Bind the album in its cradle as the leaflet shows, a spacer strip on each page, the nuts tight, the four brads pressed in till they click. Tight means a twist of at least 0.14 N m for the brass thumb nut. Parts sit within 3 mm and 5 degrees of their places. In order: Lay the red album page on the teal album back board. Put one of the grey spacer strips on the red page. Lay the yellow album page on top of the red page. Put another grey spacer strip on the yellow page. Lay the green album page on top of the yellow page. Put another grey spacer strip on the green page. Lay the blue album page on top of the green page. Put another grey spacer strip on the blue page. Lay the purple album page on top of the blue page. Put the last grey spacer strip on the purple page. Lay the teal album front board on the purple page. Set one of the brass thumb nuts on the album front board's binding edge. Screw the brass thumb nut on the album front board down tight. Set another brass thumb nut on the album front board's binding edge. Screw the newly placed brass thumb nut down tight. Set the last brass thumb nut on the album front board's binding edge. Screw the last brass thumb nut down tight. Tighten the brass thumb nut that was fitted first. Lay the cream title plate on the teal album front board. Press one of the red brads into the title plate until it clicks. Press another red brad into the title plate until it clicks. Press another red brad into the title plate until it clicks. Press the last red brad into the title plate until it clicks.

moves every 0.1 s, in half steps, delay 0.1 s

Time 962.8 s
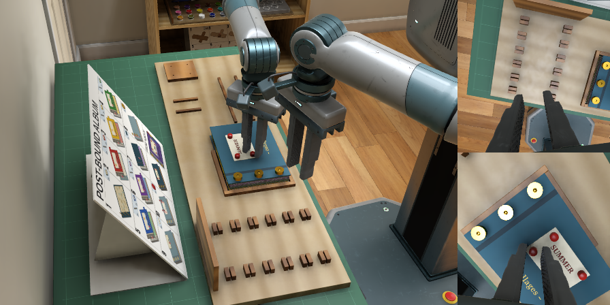C541 R522713494500600500415500553053e517644579 L539671432500600500446500584029e610610385

R496426575
R492424602
R490424616
R490426623
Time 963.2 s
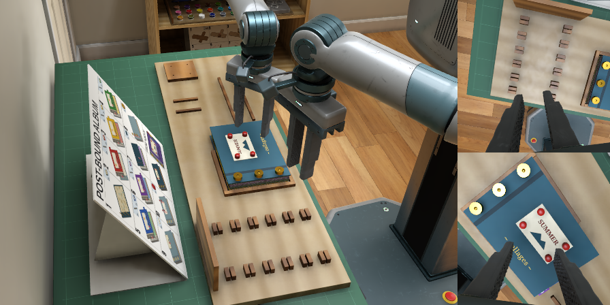C541 R521701507500600499415500552060e515638593 L539671432500600500446500584029e610610385

R490426623
R491430618
R492442598
R495456574
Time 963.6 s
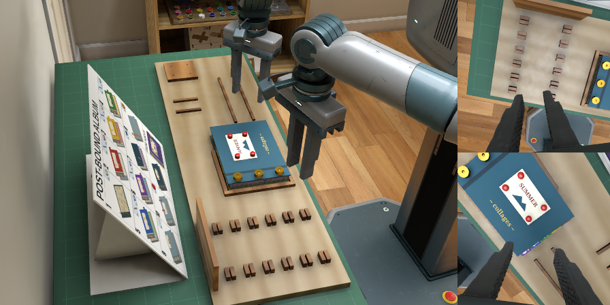C541 R519690526500600499415500552060e516632611 L539671432500600500446500584029e610610385

R499474544
hold
hold
hold
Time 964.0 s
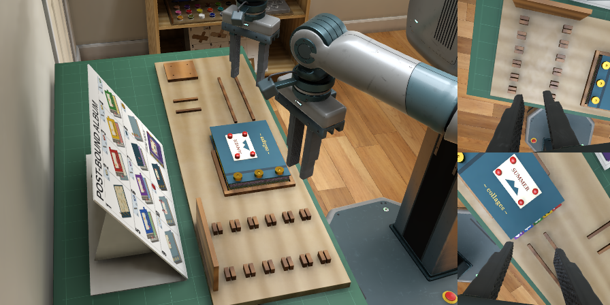C541 R519687531500600500415500552060e517630615 L539671432500600500446500584029e610610385

hold
R502498503
hold
hold
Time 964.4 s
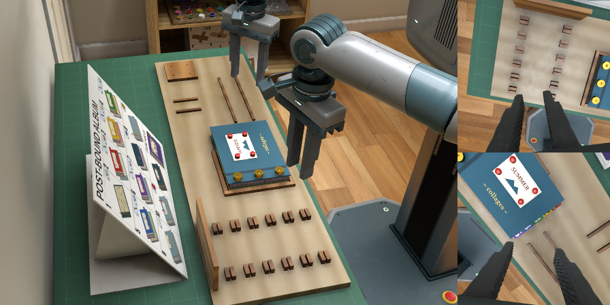C541 R519687531500600500415500552060e517630615 L539671432500600500446500584029e610610385

hold
hold
hold
hold
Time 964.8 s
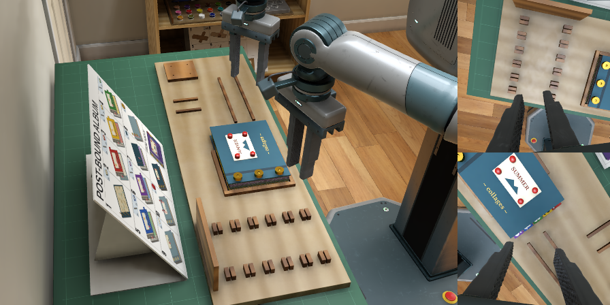C541 R519687531500600500415500552060e517630616 L539671432500600500446500584029e610610385

done
